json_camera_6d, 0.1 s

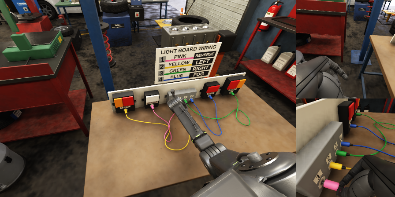R 176 51 864, -30 16 94, 95 7 29, 0, tips 12 27 105, 14 43 105, 6 37 56, -8 35 50, -18 34 46. L -472 307 433, 61 40 68, 56 39 -73, 26, tips 12 -12 104, 13 -66 106, 5 -36 62, -8 -34 55, -18 -33 50. Base. Head -27 45. Camera 694, 0 -71 -70
{"right": {"position": [0.176, 0.051, 0.864], "rotation": [0.024, -0.985, 0.174, 0.954, 0.075, 0.291], "gripper": 0.000, "thumb": [0.012, 0.027, 0.105], "index": [0.014, 0.043, 0.105], "middle": [0.006, 0.037, 0.056], "ring": [-0.008, 0.035, 0.050], "little": [-0.018, 0.034, 0.046]}, "left": {"position": [-0.472, 0.307, 0.433], "rotation": [0.560, -0.829, -0.017, 0.558, 0.392, -0.731], "gripper": 0.026, "thumb": [0.012, -0.012, 0.104], "index": [0.013, -0.066, 0.106], "middle": [0.005, -0.036, 0.062], "ring": [-0.008, -0.034, 0.055], "little": [-0.018, -0.033, 0.050]}, "base": [0.000, 0.000, 0.000], "head": [-0.472, 0.779]}

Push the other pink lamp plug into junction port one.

{"right": {"position": [0.174, 0.047, 0.868], "rotation": [0.024, -0.985, 0.172, 0.954, 0.074, 0.292], "gripper": 0.000, "thumb": [0.014, 0.046, 0.099], "index": [0.017, 0.027, 0.099], "middle": [0.006, 0.037, 0.055], "ring": [-0.008, 0.035, 0.050], "little": [-0.018, 0.034, 0.045]}, "left": {"position": [-0.472, 0.307, 0.433], "rotation": [0.560, -0.829, -0.017, 0.558, 0.392, -0.731], "gripper": 0.026, "thumb": [0.013, -0.012, 0.104], "index": [0.013, -0.067, 0.105], "middle": [0.005, -0.037, 0.062], "ring": [-0.009, -0.034, 0.055], "little": [-0.017, -0.033, 0.050]}, "base": [0.000, 0.000, 0.000], "head": [-0.472, 0.779]}
